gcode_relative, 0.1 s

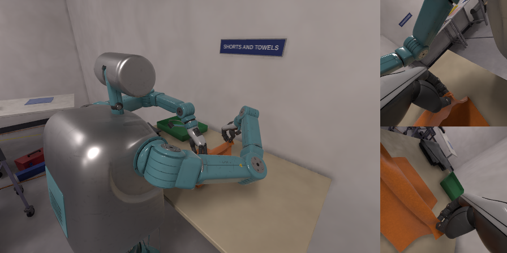R 614 -149 971, 24 -3 -97, 12 99 0, 0, tips 17 42 123, 22 57 125, 4 57 125. L 366 -123 976, 0 0 -100, 11 99 0, 2, tips 14 -40 123, 20 -57 125, 5 -57 125. Base. Camera -155 -526 1438, 69 59 -42, 66 -75 2

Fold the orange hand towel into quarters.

T1 G91 G1 X0.5 Y5.5 Z-4.9
T2 G91 G1 X0.5 Y6.2 Z-5.3 A0.0 B0.0 C0.0 S0.0
